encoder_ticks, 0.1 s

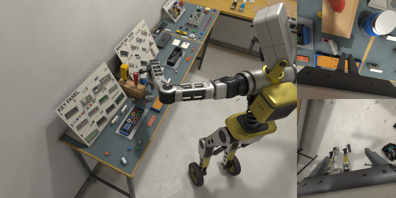R joints 114 54 -93 118 -69 98 -115, 360 -200 1132, 0 0 -100, 0 -100 0, 110. L joints 65 84 -77 91 87 -78 56, 382 496 926, 0 -1 -100, 74 -67 1, 10. Torso joints 461. Base. Camera -487 790 1960, 59 -18 -78, -27 -96 2
3349,2661,994,3393,1262,3164,745,110,2786,2999,1169,3088,3040,1166,2682,10,461,0,0,2048

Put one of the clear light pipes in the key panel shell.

3349,2661,994,3393,1261,3164,745,110,2757,3086,1164,3083,3079,1201,2591,6,461,0,0,2048
